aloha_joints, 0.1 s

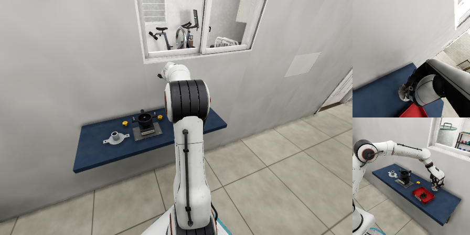R joints 32 24 84 -53 62 51, 593 -441 89, 0 -1 -100, 13 -99 1, 5, tips 21 56 175, 33 82 177, 8 82 177, -14 57 86, -30 57 77. Torso joints 336. Base. Camera 8 101 613, 60 -48 -64, -63 -78 0
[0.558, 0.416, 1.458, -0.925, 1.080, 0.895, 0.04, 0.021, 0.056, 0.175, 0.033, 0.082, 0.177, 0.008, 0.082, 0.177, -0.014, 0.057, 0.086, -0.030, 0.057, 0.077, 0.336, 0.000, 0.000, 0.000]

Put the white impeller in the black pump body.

[0.567, 0.354, 1.419, -0.852, 1.106, 0.703, 0.00, 0.024, 0.077, 0.167, 0.032, 0.071, 0.173, 0.008, 0.072, 0.172, -0.014, 0.058, 0.082, -0.030, 0.058, 0.074, 0.336, 0.000, 0.000, 0.000]
